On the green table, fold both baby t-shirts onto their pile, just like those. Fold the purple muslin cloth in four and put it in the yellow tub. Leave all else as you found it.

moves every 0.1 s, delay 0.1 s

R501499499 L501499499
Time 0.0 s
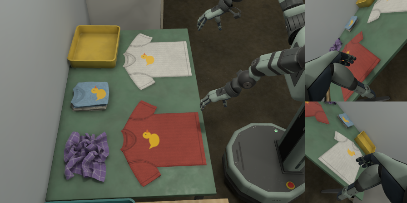C551 R563726544501600500400501503081t513490603i518589604m503590605r489590602e637670588 L560752449501600500600499497081t513510603i518411604m503411605r489410602e614649415

R501497499 L501497499
R501492499e499493499 L501492499e499494500
R501485499e499485500 L501485499e498486500
R501478499e499479500 L501479499e498480500
R502473499e500477499 L501474499e501477499
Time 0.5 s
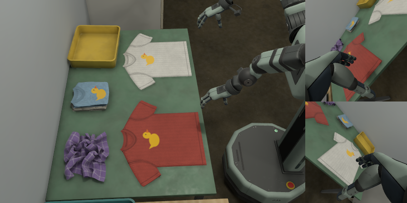C551 R563720544501600500400501503081t513490603i518589604m503590605r489590602e637665588 L560746449501600500600499497081t513510603i518411604m503411605r489410602e615644415

R501473499e500476499 L501474499e502477499
R501475499e499477499 L501476499e501478500
R501478499e499478499 L501478499e499479500
R501479499e499479500 L501479500e498480500
R501479499e499479500 L501480500e498480501
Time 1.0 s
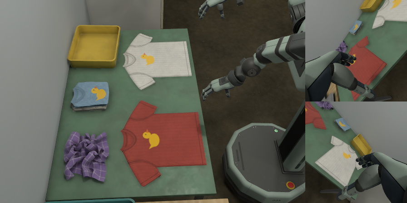C551 R563707544501600500400501503081t513490603i518589604m503590605r489590602e637653587 L560733449501600500600499497081t513510603i518411604m503411605r489410602e616632414

R501479499e499480500 L501479499e499480501
R501479499e499479500 L501479499e499480500
R501479499e499479500 L501479499e499480500
R501479499e499479500 L501479499e499480500
R501482499e498481500 L501482499e497482501
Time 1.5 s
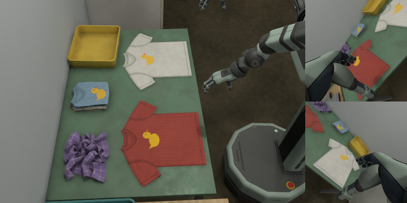C551 R563698544501600500400501503081t513490603i518589604m503590605r489590602e637644587 L560723449501600500600499497081t513510603i518411604m503411605r489410602e616623415

R501488499e498485501 L501488499e494486502
Le495494501
hold
R502499499
hold
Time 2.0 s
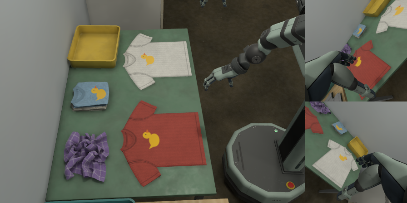C551 R563694544501600500400501503081t513490603i518589604m503590605r489590602e637638588 L560719449501600500600499497081t513510603i518411604m503411605r489410602e614617415

R502498499
B501501500
B506505501
B515513503
B525522506
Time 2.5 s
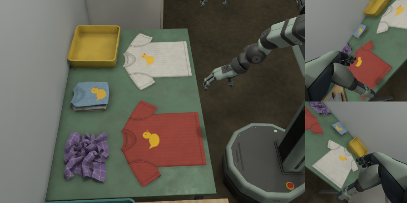C551 R563694544501600500400501503081t513490603i518589604m503590605r489590602e636638587 L559719449501600499600499497081t513510603i518411604m503411605r489410602e614617414

B533530508
B540536509
B545540510
B548542510
B548543510
